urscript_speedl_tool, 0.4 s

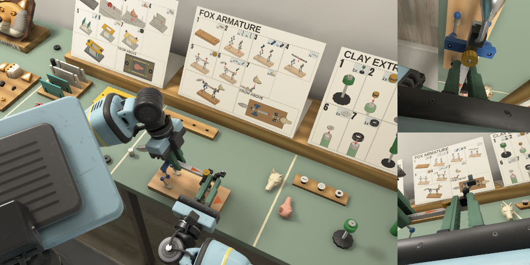R 15 853 559, 47 -18 86, 88 0 -48, 13. L -78 864 629, 30 94 -16, 48 0 88, 13. Base. Camera 991, -2 76 65, 100 3 0

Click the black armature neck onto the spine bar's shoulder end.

speedl(in_tool([0.003, 0.000, 0.000, 0.00, -0.01, 0.00]), a=5) # right
rq_move(199) # right
speedl(in_tool([0.000, 0.000, 0.000, 0.00, 0.00, 0.00]), a=5) # left
rq_move(233) # left
set_base([0.000, 0.000, 0.000])
